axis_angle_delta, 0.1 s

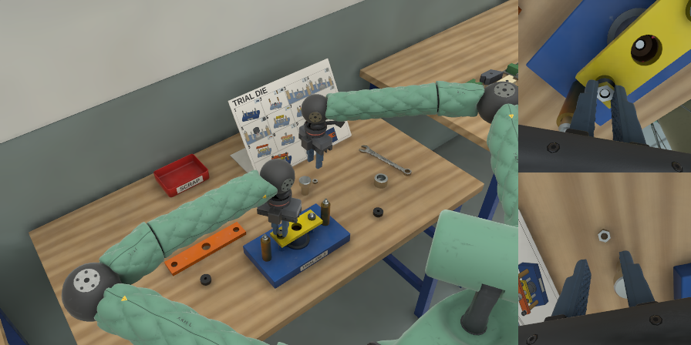R 821 -115 98, 0 0 -100, -98 -18 0, 32. L 595 123 118, 0 0 -100, -72 -70 0, 16. Base. Camera -199 479 1147, 68 -27 -68, -42 -91 -7

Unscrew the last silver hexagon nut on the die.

right position: 0.0 0.0 0.0
left position: 0.1 0.0 0.1; rotation: 0.00 0.00 1.00 27.5; gripper: 0.0
base: 0.0 0.0 0.0
